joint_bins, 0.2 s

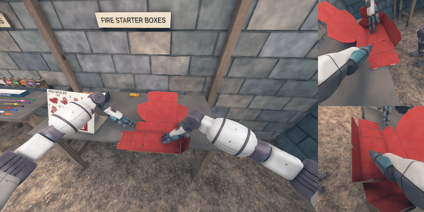R joints 73 41 -67 107 67 -75 2, 588 -83 810, -28 -21 -94, 48 81 -33, 38, tips 73 128 92, 38 177 120, 10 196 118. L joints 62 48 -36 81 86 -88 -55, 686 374 838, -20 11 -97, -24 96 16, 36, tips 72 -128 92, 38 -178 120, 6 -190 126. Torso joints 479. Base. Camera 197 8 1455, 78 7 -62, 10 -100 0

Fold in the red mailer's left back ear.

128 128 128 128 128 128 128 73 128 128 128 128 128 128 127 127 129 147 109 122 91 119 124 108 77 128 128 128 128 128 128 128 127 127 128 128 128 128
